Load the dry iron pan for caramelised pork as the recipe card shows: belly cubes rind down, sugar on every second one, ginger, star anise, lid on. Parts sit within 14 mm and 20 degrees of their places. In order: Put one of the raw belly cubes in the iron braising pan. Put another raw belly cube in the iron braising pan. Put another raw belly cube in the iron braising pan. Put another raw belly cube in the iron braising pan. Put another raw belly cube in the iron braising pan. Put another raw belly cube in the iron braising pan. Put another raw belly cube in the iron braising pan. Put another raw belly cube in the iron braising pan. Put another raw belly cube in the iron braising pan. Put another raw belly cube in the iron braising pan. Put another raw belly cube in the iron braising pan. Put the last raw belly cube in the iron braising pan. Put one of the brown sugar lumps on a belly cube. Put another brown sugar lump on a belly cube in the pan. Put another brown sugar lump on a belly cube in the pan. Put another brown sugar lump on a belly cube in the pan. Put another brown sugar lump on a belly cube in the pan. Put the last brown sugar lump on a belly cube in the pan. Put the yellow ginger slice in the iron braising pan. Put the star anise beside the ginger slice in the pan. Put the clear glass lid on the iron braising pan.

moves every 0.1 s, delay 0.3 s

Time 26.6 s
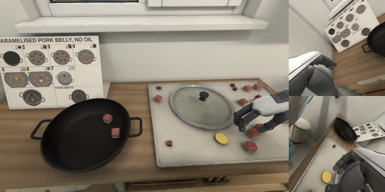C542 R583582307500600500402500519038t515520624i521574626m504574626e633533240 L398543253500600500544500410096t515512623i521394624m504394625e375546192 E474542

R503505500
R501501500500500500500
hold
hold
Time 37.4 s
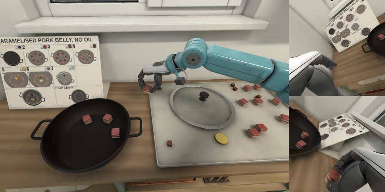C542 R501582354481598509412479542024t515527624i521566625m504566625e600549314 L398543253500600500544500410096t515512623i521394624m504394625e375546192 E474542

R444500468500488501500
R445500468500488501500
R445500468500489500500
R445501468500489500500e447499506
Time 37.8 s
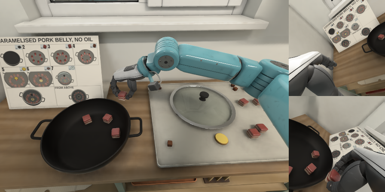C542 R478580340480598506406479527023t516527624i521566625m504566625e583550322 L398543253500600500544500410096t515512623i521394624m504394625e375545192 E474542

R445502468500489501500e448499502
R447504469500489501500e449501498
R454507473500490501500
R464510479500492500500
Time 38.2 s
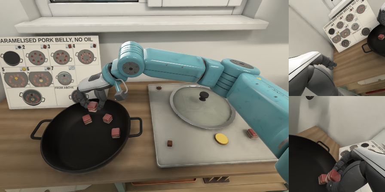C542 R454581326480598502403480510023t516527624i521566625m504566625e561551326 L398543253500600500544500410096t515512623i521394624m504394625e375546192 E474542

R477511487500495500500
R487511493
R494507497501499501500
hold
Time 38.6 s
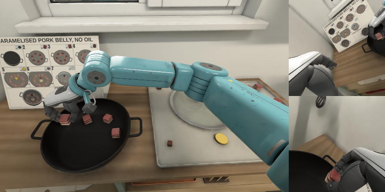C542 R436584315480598499402480497023t516527624i521566625m504566625e542552324 L398543253500600500544500410096t515512623i521394624m504394625e375546192 E474542

hold
hold
R501506500
R501514500
R500523500
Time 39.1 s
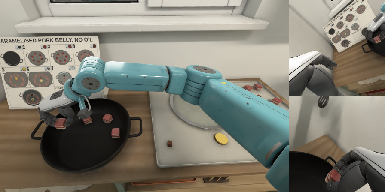C542 R434586314479598500402479496023t516527624i521566625m504566625e538554323 L398543253500600500544500410096t515512623i521394624m504394625e375546192 E474542

R500528500
R500527500
R500523500
R500517500
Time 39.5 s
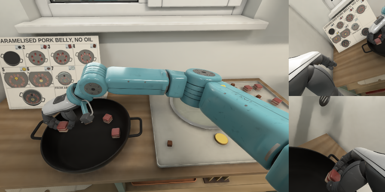C542 R434592314479598500402479496023t516527624i521566625m504566625e539557323 L398543253500600500544500410096t515512623i521394624m504394625e375546192 E474542

R500511500t500509498i500494499m500497499
R500506500t500503500i500498500m500499500
R500503500t500499500i500501500m500501500
Rt500499500
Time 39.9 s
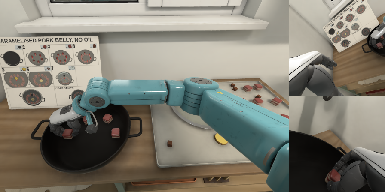C542 R434602314479598500402479496023t516527624i521566625m504566625e539563321 L398543253500600500544500410096t515512623i521394624m504394625e375546192 E474542

R500499500t500499500i500502500m500502500
R500490500t500498500i500502500m500503500e500492503
R502478500t500496500i500504500m500504500e501486505
R509465502500502500500t500497500m500504500e507480507
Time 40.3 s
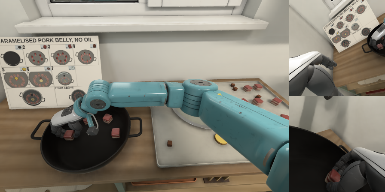C542 R434603314479598500402479496027t515525624i521567625m504567626e539564321 L398543253500600500544500410096t515512623i521394624m504394625e375546192 E474542

R518456504499504499500t500499500i500502500m500502500
R534460508499507499500t500498500i500503500m500503500
R548470511500509498500
R557482513500511498500
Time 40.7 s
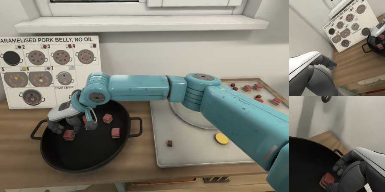C542 R436595314479598500402479497034t515522624i521571625m504571626e541558323 L399543253500600500544500410096t515512623i521394624m504394625e375545192 E474542

R560490513500511498500
R561496513499511497500e557493496
R561499514499512497500e557492491
R561501514499512497500e557492486
